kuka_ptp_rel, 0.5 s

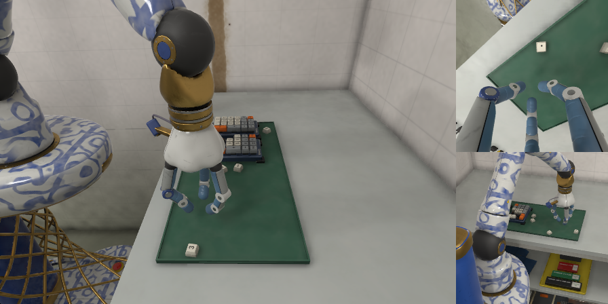R joints 11 31 -12 103 9 47 -52, 489 -164 60, -1 0 -100, 91 42 -1, 26, tips 0 -21 147, 18 10 147, -18 10 147. Torso joints 498. Base. Camera 554 -497 372, -4 84 -54, 100 3 -3

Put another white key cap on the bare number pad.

PTP_REL {A1 5.87, A2 3.48, A3 -0.53, A4 -2.31, A5 1.13, A6 -0.98, A7 -3.96}
GRIP(25.8)
